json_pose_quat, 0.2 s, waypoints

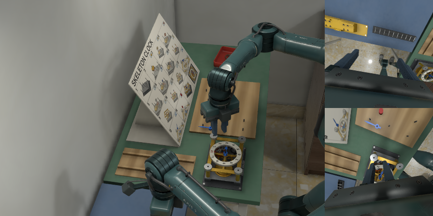R 437 -89 106, 0 0 -100, -83 -56 0, 23. L 515 307 172, 0 0 -100, 0 -100 0, 110. Base. Camera 323 913 1139, 21 -70 -68, -97 -22 -7
{"right": {"position": [0.437, -0.089, 0.106], "rotation": [0.001, 0.884, -0.468, -0.001], "gripper": 0.023}, "left": {"position": [0.515, 0.307, 0.172], "rotation": [0.000, 1.000, 0.000, 0.001], "gripper": 0.110}, "base": [0.000, 0.000, 0.000]}

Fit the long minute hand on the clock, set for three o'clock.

{"right": {"position": [0.456, -0.135, 0.089], "rotation": [0.001, 0.953, -0.303, -0.001]}}
